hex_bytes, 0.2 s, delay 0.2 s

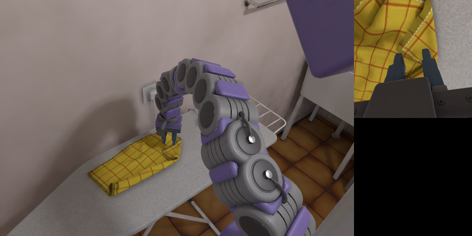R -19 835 754, 0 100 0, 99 0 -15, 30. Base. Camera 1782, 1 68 73, 100 -1 0

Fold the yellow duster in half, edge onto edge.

80B7FD8B0800800800AF3800800800
